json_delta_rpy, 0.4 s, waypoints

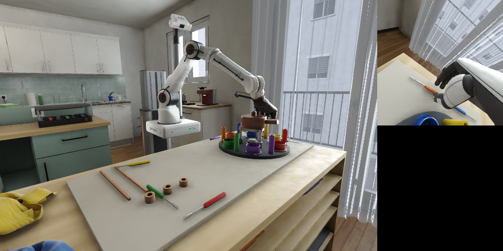R 563 335 56, 0 -2 -100, -12 99 -2, 21, tips 22 45 176, 33 87 178, 9 88 178, -14 57 94, -31 56 85. Base. Camera 1232 -634 315, -81 55 -20, 57 82 -3

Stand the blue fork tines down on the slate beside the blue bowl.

{"arm": {"position": {"x": -0.3, "y": -0.3, "z": -4.4}, "rotation": {"roll": 0.1, "pitch": 0.0, "yaw": 0.0}, "thumb": {"thumb_x": 0.1, "thumb_y": 1.3, "thumb_z": 0.0}, "index": {"index_x": 0.0, "index_y": -1.8, "index_z": 0.1}, "middle": {"middle_x": 0.0, "middle_y": -1.9, "middle_z": 0.1}, "ring": {"ring_x": -0.1, "ring_y": -0.8, "ring_z": 0.2}, "little": {"little_x": 0.3, "little_y": 0.1, "little_z": 0.1}}, "base": {"forward": 0.0, "left": -0.4, "turn_left": 0.0}}
